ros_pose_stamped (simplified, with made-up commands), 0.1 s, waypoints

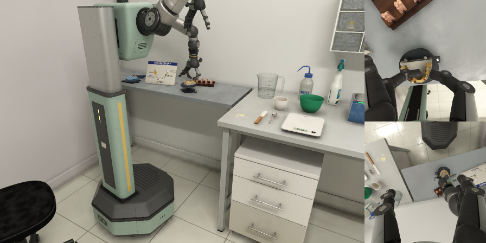R 384 -234 1227, 0 -1 -100, 0 100 -1, 126, tips 0 -75 145, 23 74 147, 0 74 147, -23 74 147. L 493 -108 874, 1 6 -100, -6 -100 -6, 15, tips 0 17 129, 23 -103 129, 0 -16 131, -23 -99 132. Base. Camera -855 -1209 1350, 68 61 -41, 66 -75 -1
right_pose: {position: {x: 0.3840, y: -0.2342, z: 1.2270}, orientation: {x: 0.000, y: 1.000, z: -0.003, w: 0.002}}
right_gripper: {position: 0.1261}
right_thumb: {thumb_x: 0.0000, thumb_y: -0.0753, thumb_z: 0.1451}
right_index: {index_x: 0.0230, index_y: 0.0736, index_z: 0.1467}
right_middle: {middle_x: 0.0000, middle_y: 0.0736, middle_z: 0.1467}
right_ring: {ring_x: -0.0230, ring_y: 0.0736, ring_z: 0.1467}
left_pose: {position: {x: 0.4927, y: -0.1084, z: 0.8744}, orientation: {x: -0.999, y: 0.031, z: -0.002, w: 0.028}}
left_gripper: {position: 0.0152}
left_thumb: {thumb_x: 0.0000, thumb_y: 0.0171, thumb_z: 0.1292}
left_index: {index_x: 0.0230, index_y: -0.1027, index_z: 0.1292}
left_middle: {middle_x: 0.0000, middle_y: -0.0158, middle_z: 0.1312}
left_ring: {ring_x: -0.0230, ring_y: -0.0989, ring_z: 0.1325}
base: {forward: 0.0000, left: 0.0000, turn_left: 0.000}

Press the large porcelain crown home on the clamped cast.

right_pose: {position: {x: 0.3842, y: -0.2333, z: 1.2271}, orientation: {x: 0.000, y: 1.000, z: 0.000, w: -0.001}}
left_pose: {position: {x: 0.4937, y: -0.1012, z: 0.8734}, orientation: {x: -0.999, y: 0.032, z: -0.002, w: 0.027}}
left_gripper: {position: 0.0158}
left_thumb: {thumb_x: 0.0000, thumb_y: 0.0169, thumb_z: 0.1293}
left_index: {index_x: 0.0230, index_y: -0.1018, index_z: 0.1296}
left_middle: {middle_x: 0.0000, middle_y: -0.0159, middle_z: 0.1311}
left_ring: {ring_x: -0.0230, ring_y: -0.1019, ring_z: 0.1296}
base: {forward: -0.0004, left: 0.0000, turn_left: -0.001}
